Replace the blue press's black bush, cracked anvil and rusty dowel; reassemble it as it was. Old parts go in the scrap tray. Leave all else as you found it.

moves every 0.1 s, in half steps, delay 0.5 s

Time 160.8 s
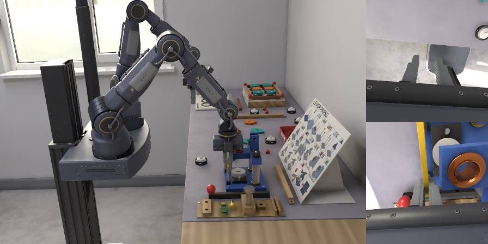C520 R536676592500600500600500497006e487556587 L505643701500600500498500400028e449532685

hold
R498500499
hold
hold
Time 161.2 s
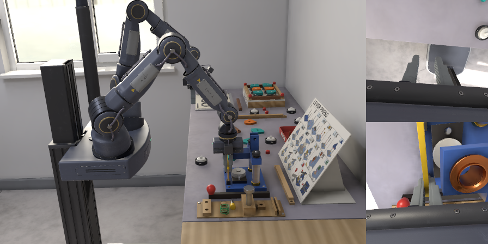C520 R536679592500600500600500497006e489557587 L505643701500600500498500400028e449532685

hold
hold
R498478499
R498460496
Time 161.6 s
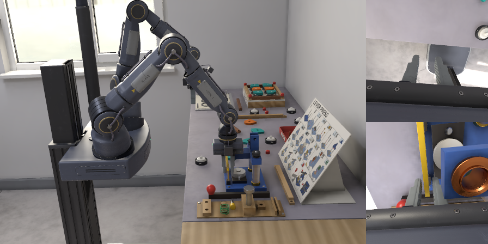C520 R536680592500600500600500497018e489558587 L505643701500600500498500400028e449532685

R498454493500502500500
R495466486500506500527
R494482475500512500500
R492496461500520500500
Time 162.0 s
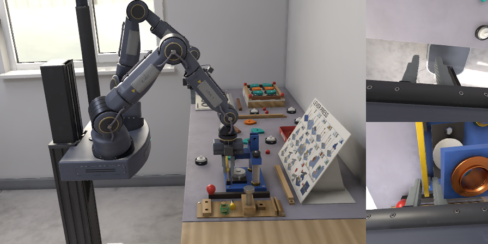C520 R536680592500600500600500497018e489558587 L505643701500600500498500400028e449532685

R488506446500530500500
R487508438500536500500
R486510432500538500500e502504481
R486510432500538500500e503504482
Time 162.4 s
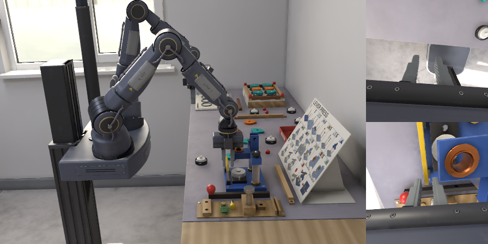C520 R536672589500600500600500493018e485553585 L505643701500600500498500400028e449532685

R485510431500538500500
R485508431500538500500
R485508431500538500500
R486508429498538499500
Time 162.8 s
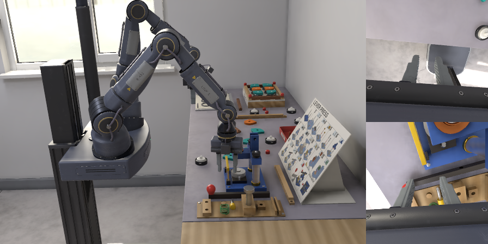C520 R534673579500600500596500473045e485553581 L505643701500600500498500400028e449532685

R486510432498538499500
R486510432500536500500
R488512443500532500500
R490516457500524500500
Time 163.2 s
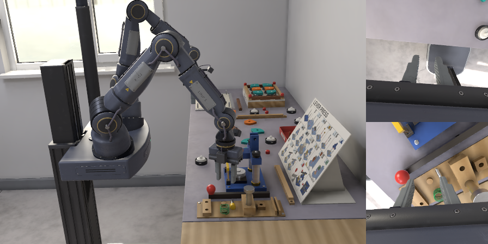C520 R531676565500600500586500449045e485554576 L505643701500600500498500400028e449532685

R494524475500514500500
R495530486500508500500
R498520496
R498508499
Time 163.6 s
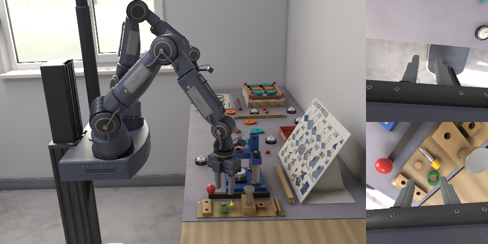C520 R529678551500600500570500428045e486556570 L505643701500600500498500400028e449532685

hold
hold
R499514502
R500528503
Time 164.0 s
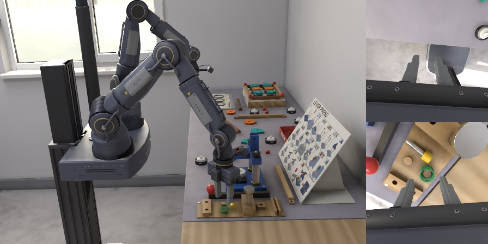C520 R528683546500600500562500422045e488559567 L505643701500600500498500400028e449532685

R499538504
R499536502
R497534500
R499526502
R499516502
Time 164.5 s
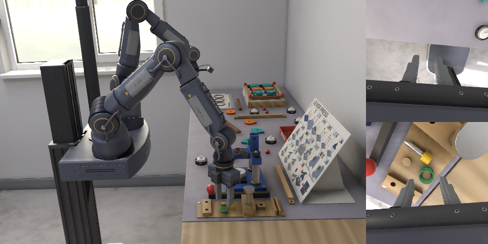C520 R528685546500600500562500422045e489561566 L505643701500600500498500400028e449532685

hold
hold
R498498499498500499497
hold
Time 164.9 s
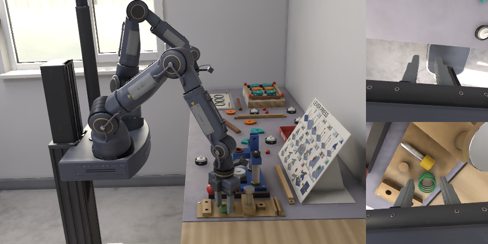C520 R528693546500600500562500422045e493566565 L505643701500600500498500400028e449532685

hold
hold
hold
R499498502500500500497
hold
